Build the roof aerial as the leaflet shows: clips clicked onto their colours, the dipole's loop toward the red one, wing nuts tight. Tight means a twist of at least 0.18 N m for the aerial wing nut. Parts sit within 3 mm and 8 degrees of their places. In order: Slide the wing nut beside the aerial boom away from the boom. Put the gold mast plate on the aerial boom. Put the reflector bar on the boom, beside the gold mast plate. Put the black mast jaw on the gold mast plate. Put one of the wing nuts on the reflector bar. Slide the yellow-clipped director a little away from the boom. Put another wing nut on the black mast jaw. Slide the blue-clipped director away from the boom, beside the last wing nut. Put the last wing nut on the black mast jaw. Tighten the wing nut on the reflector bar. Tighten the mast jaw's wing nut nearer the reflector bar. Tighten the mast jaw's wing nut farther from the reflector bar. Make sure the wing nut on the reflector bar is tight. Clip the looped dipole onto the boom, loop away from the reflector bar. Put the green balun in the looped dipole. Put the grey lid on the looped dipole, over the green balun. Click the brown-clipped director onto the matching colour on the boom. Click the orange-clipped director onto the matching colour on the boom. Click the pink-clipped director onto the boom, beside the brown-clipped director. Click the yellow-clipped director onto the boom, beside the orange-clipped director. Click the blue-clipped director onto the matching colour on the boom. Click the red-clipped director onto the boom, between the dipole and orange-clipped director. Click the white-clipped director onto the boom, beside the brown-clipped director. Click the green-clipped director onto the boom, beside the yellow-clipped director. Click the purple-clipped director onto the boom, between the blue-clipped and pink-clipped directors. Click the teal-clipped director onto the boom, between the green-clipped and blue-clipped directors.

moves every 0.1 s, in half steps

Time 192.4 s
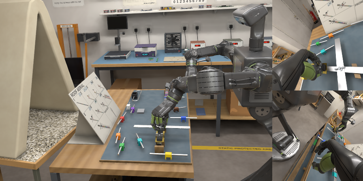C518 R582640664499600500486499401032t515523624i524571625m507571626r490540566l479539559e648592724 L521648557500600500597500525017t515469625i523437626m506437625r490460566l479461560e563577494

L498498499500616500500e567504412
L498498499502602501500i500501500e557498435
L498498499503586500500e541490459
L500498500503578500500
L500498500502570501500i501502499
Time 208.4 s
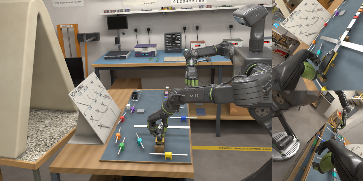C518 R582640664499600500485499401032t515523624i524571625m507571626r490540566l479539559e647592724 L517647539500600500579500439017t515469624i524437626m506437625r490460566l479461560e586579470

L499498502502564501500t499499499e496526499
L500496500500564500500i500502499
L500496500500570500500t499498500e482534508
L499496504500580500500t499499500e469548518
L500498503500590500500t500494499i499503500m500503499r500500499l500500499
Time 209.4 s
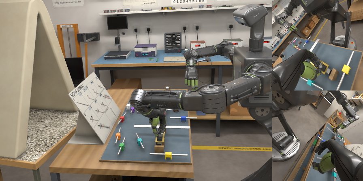C518 R582640664499600500486500401032t515523624i524571625m507571626r490540566l479539559e647592724 L517647541499600502427500431010t516466624i523440625m506442624r490460562l479461556e564592490

L506496502497614500500r500499497l500500498e447488587
L504492501497540500500t499500500m500499500r500499499l500499499
L500486497497446500500t499500500i500499500l500499500
L499484492497394500500t499502501i500497500m500496501r500502503l500501503
L499482492499382502500m500497501
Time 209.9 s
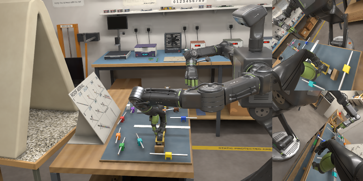C518 R582640664499600500486499401032t515523624i524571625m507571626r490540566l479539559e648592724 L517645541499600500440500420014t515468624i523439625m506439625r490461562l479461556e563591491

L500486494500396500500r500501503
L501492496500440500500l500500502
Lr500499501
Lr500499501
Lr500499501l500499501
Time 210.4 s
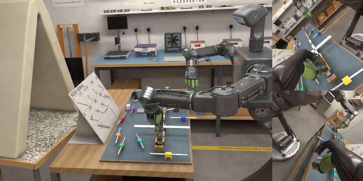C518 R582640664500600500485499401032t515523624i524571625m507571626r490540566l479539559e647592724 L517643541500600500474500404016t515469625i523438625m506438625r490460565l479461559e572591481

Lr500499501
Lr500500501
L503498497500480500500
L503496497502446501500
L504496495502424501500
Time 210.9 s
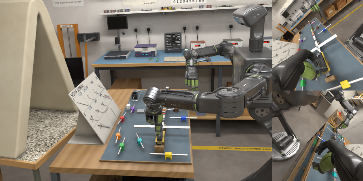C518 R582640664500600500486499401032t515523624i524571625m507571626r490540566l479539559e648592724 L517643540499600500492500400016t515469625i523438625m506438625r491460566l478461560e575591477

L504496495502416501500
L504498495502414501500e550486464
L504498498502416501500
L503496500502422501500
L504498498500426500500
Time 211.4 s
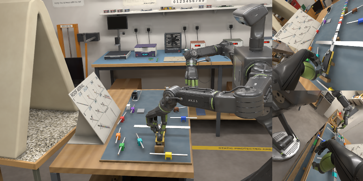C518 R582640664500600500486500401032t515523624i524571625m507571626r490540566l479539559e647591724 L517643539499600500569501428016t515469625i523438625m506438625r491460566l478461560e587589469

L504498498500424500500
L504498498500422500500
L504498498500420500500
L503498500502414501500
L503498500500404500500
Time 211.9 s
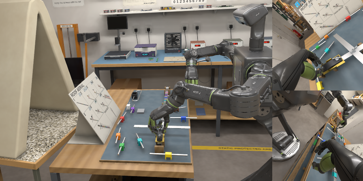C518 R582640664499600500486500401032t515523624i524571625m507571626r490540566l479539559e647591724 L518643539499600501600501496016t515469625i523438625m506438625r491460566l478461560e585589470

Re500502500 L503500503500396500500e428492554
L503504503500388500500
L504508501498382499500
Re500502500 L506516502498382499500e422502591
L506516502498418499500e449492567
